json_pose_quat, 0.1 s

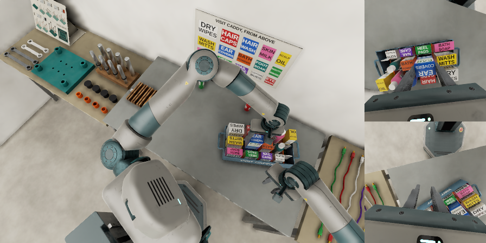R 444 -240 1002, 0 1 -100, 11 99 1, 37. L 590 -66 970, 0 0 -100, -62 78 0, 64. Base. Camera 116 -85 1890, 27 33 -90, 73 -68 -3
{"right": {"position": [0.444, -0.240, 1.002], "rotation": [0.000, 0.055, 0.998, 0.003], "gripper": 0.037}, "left": {"position": [0.590, -0.066, 0.970], "rotation": [0.001, -0.329, 0.945, 0.000], "gripper": 0.064}, "base": [0.000, 0.000, 0.000]}

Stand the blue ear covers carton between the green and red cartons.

{"right": {"position": [0.445, -0.240, 1.002]}, "left": {"position": [0.590, -0.066, 0.963], "gripper": 0.061}}
